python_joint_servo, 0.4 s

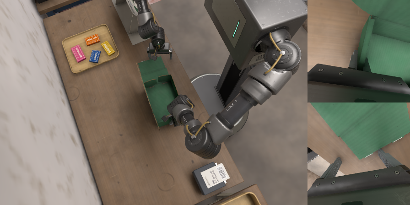R joints 63 30 -114 107 -59 -32 97, 338 -213 14, -3 1 -100, 92 -40 -3, 110. L joints 66 25 -119 105 -49 -48 -21, 424 178 24, 32 -1 -95, -4 -100 -1, 9. Torso joints 866. Base. Camera 556 524 1325, -6 -35 -94, -94 34 -6
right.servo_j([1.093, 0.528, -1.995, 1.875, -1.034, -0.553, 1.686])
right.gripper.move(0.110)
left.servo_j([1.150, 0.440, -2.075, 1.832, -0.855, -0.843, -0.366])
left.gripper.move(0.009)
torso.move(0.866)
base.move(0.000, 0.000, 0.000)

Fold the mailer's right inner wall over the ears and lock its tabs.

right.servo_j([1.102, 0.522, -1.988, 1.879, -1.037, -0.538, 1.678])
left.servo_j([1.130, 0.437, -2.086, 1.798, -0.807, -0.842, -0.408])
left.gripper.move(0.000)
torso.move(0.865)
